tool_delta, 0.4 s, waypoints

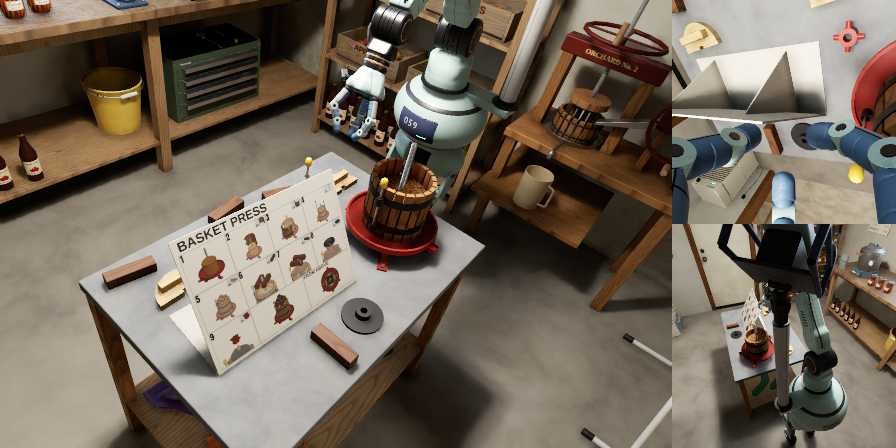R 114 561 966, -25 88 -39, 96 28 2, 38, tips 0 -27 146, 24 13 146, -24 13 146. Base. Camera 1634, 10 66 74, 99 -15 0

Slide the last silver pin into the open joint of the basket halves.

R574455535492523527501t500499500i500500500m500501500 B500500500
